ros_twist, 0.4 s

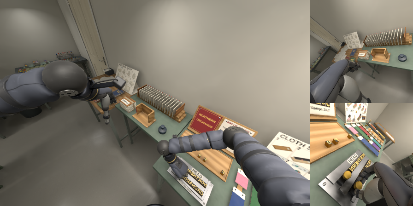R 328 -169 914, 0 0 -100, -62 -78 0, 20, tips 15 28 125, 24 63 126, 7 63 126, -10 40 66, -21 39 60. L 457 145 1319, 0 0 -100, -100 0 0, 96, tips 15 12 123, 21 -106 124, 4 -106 125, -13 -107 122, -28 -104 102. Base. Camera 134 -7 1617, 76 -7 -65, -10 -100 0

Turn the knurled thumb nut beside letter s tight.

right_twist: {linear: {x: 0.000, y: 0.000, z: 0.000}, angular: {x: 0.00, y: 0.00, z: -1.20}}
right_gripper: {position: 0.003}
right_thumb: {thumb_x: 0.002, thumb_y: 0.027, thumb_z: -0.008}
right_index: {index_x: -0.003, index_y: -0.011, index_z: -0.005}
right_middle: {middle_x: -0.002, middle_y: -0.014, middle_z: -0.009}
right_ring: {ring_x: 0.000, ring_y: 0.000, ring_z: -0.012}
right_little: {little_x: 0.003, little_y: 0.001, little_z: -0.013}
left_twist: {linear: {x: 0.000, y: 0.000, z: 0.000}, angular: {x: 0.00, y: 0.00, z: 0.00}}
left_gripper: {position: 0.096}
left_thumb: {thumb_x: 0.000, thumb_y: 0.000, thumb_z: 0.000}
left_index: {index_x: 0.000, index_y: 0.000, index_z: 0.000}
left_middle: {middle_x: 0.000, middle_y: 0.000, middle_z: 0.000}
left_ring: {ring_x: 0.000, ring_y: 0.000, ring_z: 0.000}
left_little: {little_x: 0.000, little_y: 0.000, little_z: 0.000}
cmd_vel: {linear: {x: 0.000, y: 0.000}, angular: {z: 0.000}}
